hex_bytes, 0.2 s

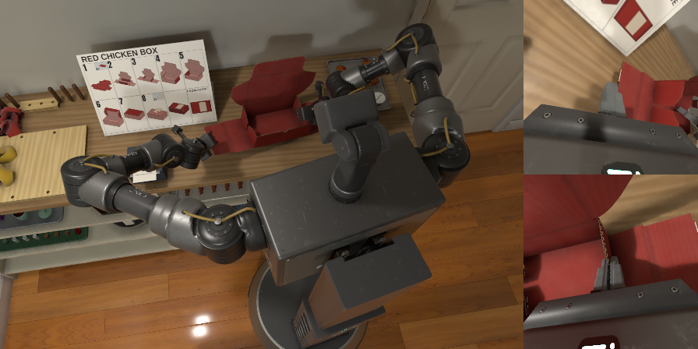R 115 1189 835, -37 81 46, 91 21 36, 2. L -220 1157 706, 9 75 66, 85 -40 35, 0. Base. Camera 1226, -2 90 45, 100 3 0

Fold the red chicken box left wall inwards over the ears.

7FA7E080074180277CFF28118727E6846805829FEF800800800
